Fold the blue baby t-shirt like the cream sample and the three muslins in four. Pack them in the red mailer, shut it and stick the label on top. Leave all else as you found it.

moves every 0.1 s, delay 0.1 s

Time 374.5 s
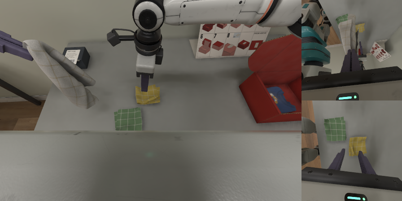C562 R493601321493600504506496600049e572525305 L430551307573568504495500600002e362536239 E500562

R504530503499495497503 L485501498500500501500
R503530503499496497500e494511501 L485500498500500502500
R502531504499496497500 L485500498
R501533504499496497500 L484500499
R501529503500496498500 L487501498499500501500
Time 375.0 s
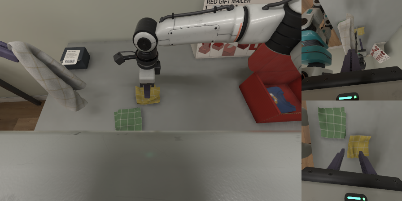C562 R495620323499600501496499600052e567535306 L421551306571570504495500600002e361531235 E500562

R501515502500498499500 L493500499
R500503500500500500505
R500500500500500500500
hold
hold
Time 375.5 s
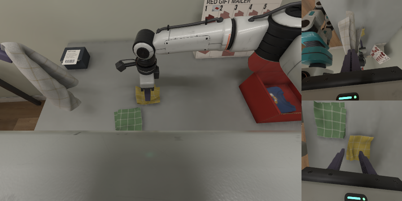C562 R495624324500600501494499600052e566537306 L419551306571571503495500600002e361531235 E500562

R500499500500500500497
hold
hold
hold
hold
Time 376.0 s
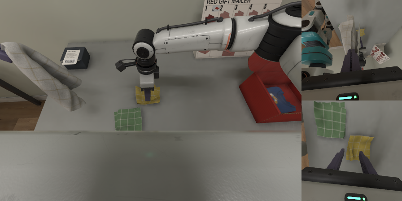C562 R495623324500600501494499600054e566537306 L419551306571571503495500600002e361531235 E500562

hold
hold
hold
hold
hold
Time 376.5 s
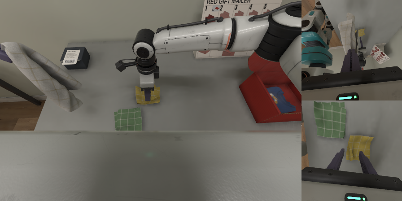C562 R495623324500600501494499600054e566537306 L419551306571571503495500600002e361531235 E500562

hold
hold
hold
hold
hold
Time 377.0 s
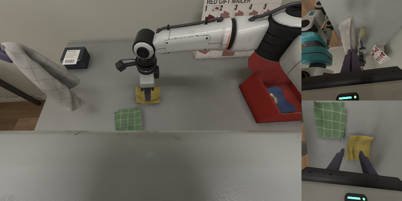C562 R495623324500600501494499600054e566537306 L419551306571571503495500600002e361531235 E500562

hold
hold
hold
hold
hold
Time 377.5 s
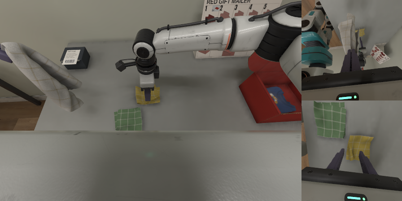C562 R495623324500600501494499600054e566537306 L419551306571571503495500600002e361531235 E500562

hold
hold
hold
hold
hold
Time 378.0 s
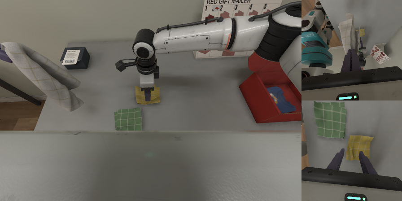C562 R495623324500600501494499600054e566537306 L419551306571571503495500600002e361531235 E500562

hold
hold
hold
hold
hold
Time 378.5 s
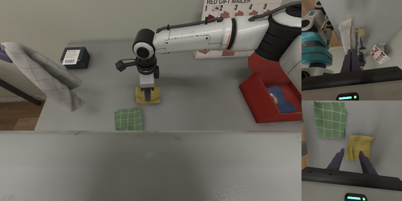C562 R495623324500600501494499600054e566537306 L419551306571571503495500600002e361531235 E500562

hold
hold
hold
hold
hold
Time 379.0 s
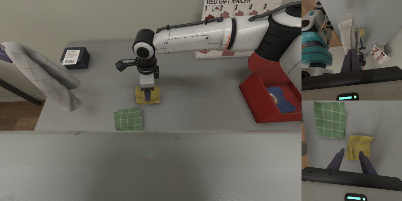C562 R495623324500600501494499600054e566537306 L419551306571571503495500600002e361531235 E500562

hold
hold
hold
hold
hold
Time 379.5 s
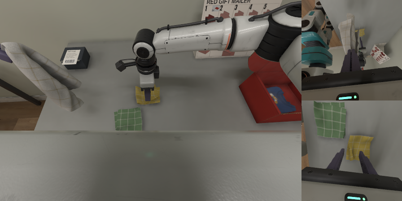C562 R495623324500600501494499600054e566537306 L419551306571571503495500600002e361531235 E500562

hold
hold
hold
hold
hold
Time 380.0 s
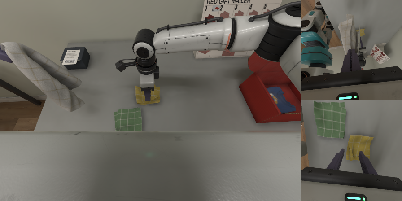C562 R495623324500600501494499600054e566537306 L419551306571571503495500600002e361531235 E500562

hold
hold
hold
hold
hold
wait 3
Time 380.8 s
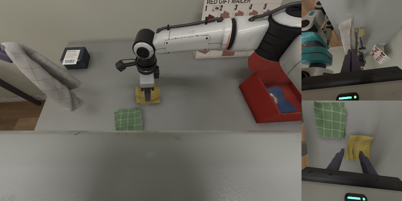C562 R495623324500600501494499600054e566537306 L419551306571571503495500600002e361531235 E500562

hold
hold
hold
hold
R500509499500500500503
R500517498
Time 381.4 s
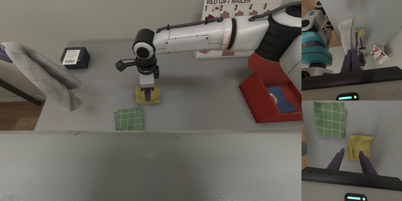C562 R495624324500600501494499600054e566538305 L419551306571571503495500600002e361531235 E500562

R500519497
R499517498
R499516499500500500495
R500515499
R500514500
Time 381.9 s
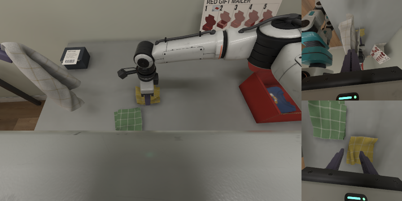C562 R495633323500600501494499600057e565542305 L419551306571571503495500600002e361531235 E500562

R500512500500500500505e496502500
R500510500e496502500
R500509500
R500509500
R500508500
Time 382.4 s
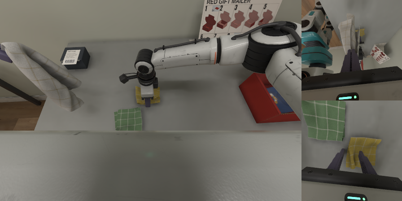C562 R495639323500600501494499600052e563545305 L419551306571571503495500600002e361531235 E500562

hold
hold
hold
hold
R500502501500500500493
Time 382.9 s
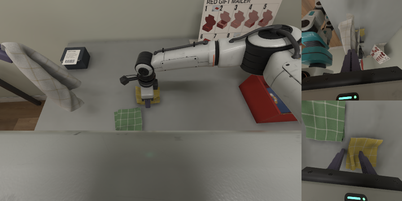C562 R495641323500600501494499600052e563546305 L419551306571571503495500600002e361531235 E500562

R500502501500500500487
R500501502
R500501503499500500484
R500501503
R500502503500500500490
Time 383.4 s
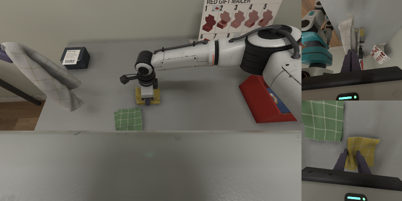C562 R495641324500600501494499600032e562546305 L419551306571571503495500600002e361531235 E500562

R500502504500500500490
R500502504500500500495
R500502504
R500502503500500500493
R500502503
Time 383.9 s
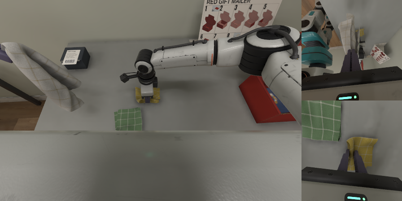C562 R495641326500600501494499600012e562546305 L419551306571571503495500600002e361531235 E500562

R500502503500500500496
R500502504
R500502504
R501502504
R501502503
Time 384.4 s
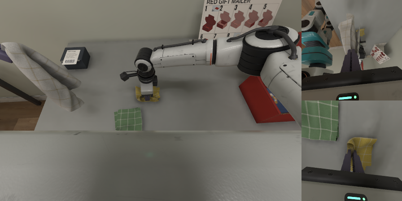C562 R495641328500600501494499600007e561547305 L419551306571571503495500600002e361531235 E500562

R500502502
hold
hold
R501500501
R501498501
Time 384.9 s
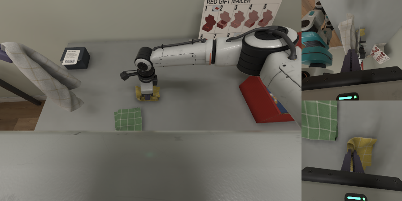C562 R494641328500600501494499600007e561547305 L419551306571571503495500600002e361531235 E500562

R500496500500500500495
R500495500
R500494500
R500493501
R500494501
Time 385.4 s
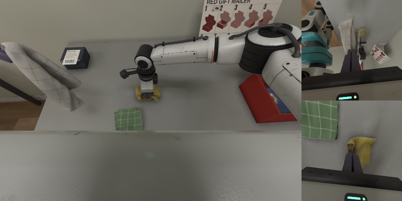C562 R495638328500600501494499600003e562545305 L419551306571571503495500600002e361531235 E500562

R500493501
R500492502
R501491503
R501491503
R501491503
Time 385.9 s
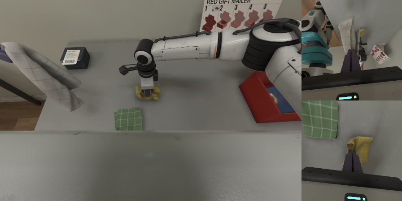C562 R495633330500600501494499600003e563543305 L419551306571571503495500600002e361531235 E500562

R501490503
R500490503
R500494502
hold
hold
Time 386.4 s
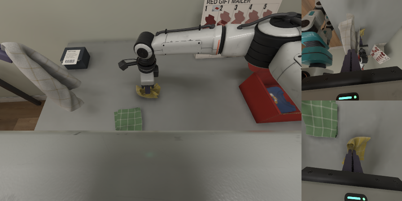C562 R495630331500600501494499600003e563541305 L419551306571571503495500600002e361531235 E500562

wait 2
R500505499
R500509497e498502500
R500510497e498502500
R499509497
R499510497
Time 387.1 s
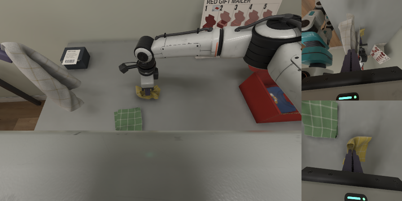C562 R495633330500600501494499600003e563542305 L419551306571571503495500600002e361531235 E500562

R499509497
R500508497
R500508497
R500508497
R499507497
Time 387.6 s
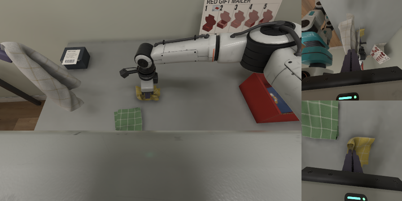C562 R495638328500600501494499600003e562545305 L419551306571571503495500600002e361531235 E500562

R499507497
R500507497500500500514
R500505498499500500507
hold
hold
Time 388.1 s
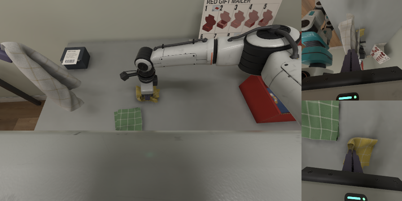C562 R495640327500600501494499600013e562546305 L419551306571571503495500600002e361531235 E500562

hold
R500501499500500500497
R500501499500500500509
R501501497
R501501495500500500523
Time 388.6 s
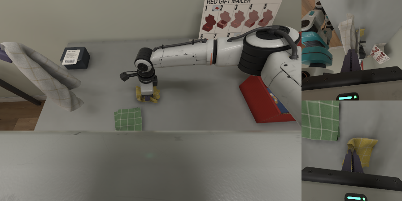C562 R495640327500600501494499600004e562546304 L419551306571571503495500600002e361531235 E500562

R501501494
R501500495500500500518
R501500495
R501500495500500500509
R500500495
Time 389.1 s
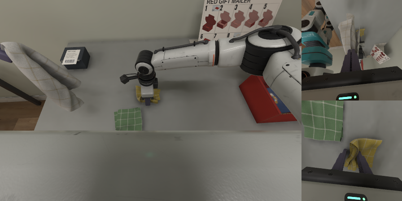C562 R495640323500600501494499600046e563546304 L419551306571571503495500600002e361531235 E500562

R500500495500500500510
R500500494
R501500495
R501500495
R500500495
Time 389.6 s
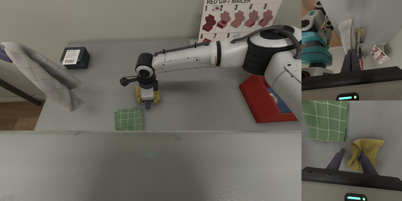C562 R495640321500600501494499600056e564546304 L419551306571571503495500600002e361531235 E500562

R500498496
R500496497499500500504
R500494499e500493501
R500493499500501500505
R499492500500505500500
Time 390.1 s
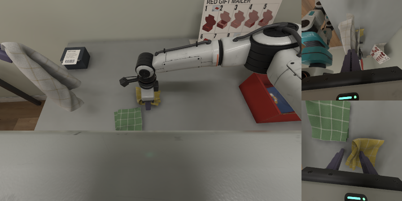C562 R495638319500600501495499600056e564544305 L419551306571571503495500600002e361531234 E500562

R499491501500509500507
R499490503500511500500
R499489503500512500500
R499488504500512500500
R498487504499511500503
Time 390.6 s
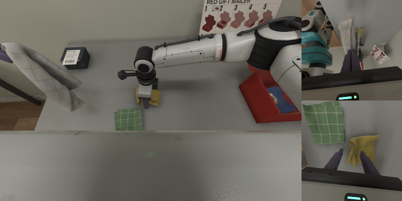C562 R495633321500600501512499599063e565543305 L419551306571571503495500600002e361531234 E500562

R497486505499511500500
R497486506500511500500
R498491504500507500500
R500497501
hold
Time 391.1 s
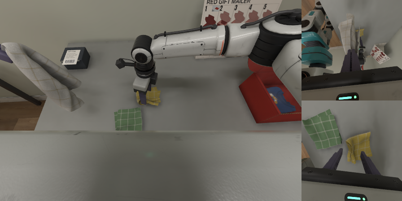C562 R494627323500600500529500596066e564540305 L419551306571571503495500600002e361531234 E500562

hold
R498504508500497500490
R497507515499494500480
R497508516498493500500
R497507515498493500470
R497507513499493500500
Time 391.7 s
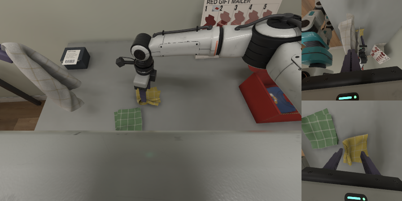C562 R493630328500600498521502598051e560543305 L419551306571571503495500600002e361531234 E500562

R498508511499493500485
R498508509499493501500
R499508507499494501500
R500509504499496500500
R499509503
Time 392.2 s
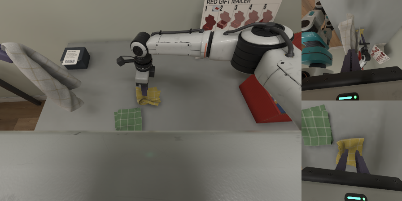C562 R492634333500600495509505599026e557546305 L419551306571571503495500600002e361531234 E500562

R500510502
R500510502
R500509501
R500507501e498500500
R500505501
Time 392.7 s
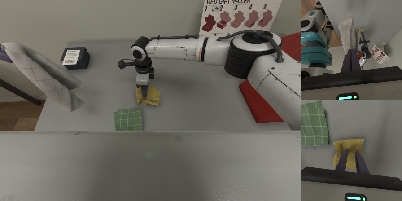C562 R492639334500600495508505600026e555549304 L419551306571571503495500600002e361531234 E500562

R500503501
R500503500
R500503500500500500509
hold
R500503500
